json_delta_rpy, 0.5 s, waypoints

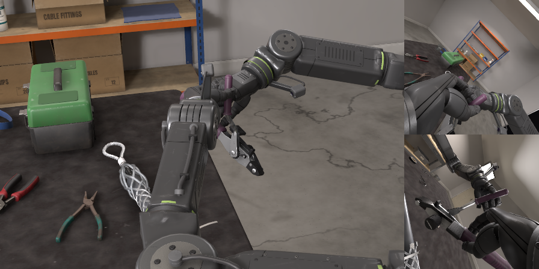R 606 -126 280, 34 45 -82, 0 88 48, 18, tips 12 24 104, 17 54 105, 4 54 105, -11 53 103, -23 52 91. L 565 -97 368, -20 -97 -12, -97 18 16, 8, tips 12 -28 104, 17 -48 104, 3 -48 106, -10 -49 102, -23 -46 91. Camera -4 800 802, 51 -74 -44, -83 -56 -4

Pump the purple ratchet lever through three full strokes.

{"right": {"position": {"x": -0.3, "y": -0.5, "z": 1.6}, "rotation": {"roll": 0.1, "pitch": 0.1, "yaw": -0.1}, "grip": 0.04, "thumb": {"thumb_x": 4.0, "thumb_y": 30.0, "thumb_z": -13.0}, "index": {"index_x": -0.1, "index_y": -15.5, "index_z": -5.2}, "middle": {"middle_x": -0.7, "middle_y": -5.7, "middle_z": -2.6}, "ring": {"ring_x": 0.3, "ring_y": -4.1, "ring_z": -1.3}, "little": {"little_x": -1.0, "little_y": -1.0, "little_z": 0.0}}, "left": {"position": {"x": 77.9, "y": -2.1, "z": -47.2}, "rotation": {"roll": 20.6, "pitch": 42.4, "yaw": 23.9}, "grip": 0.00, "thumb": {"thumb_x": 1.4, "thumb_y": -19.7, "thumb_z": -7.3}, "index": {"index_x": -0.1, "index_y": 6.1, "index_z": -2.0}, "middle": {"middle_x": 0.8, "middle_y": 8.0, "middle_z": -4.0}, "ring": {"ring_x": 0.3, "ring_y": 3.0, "ring_z": -1.0}, "little": {"little_x": -1.0, "little_y": -0.1, "little_z": 0.0}}}
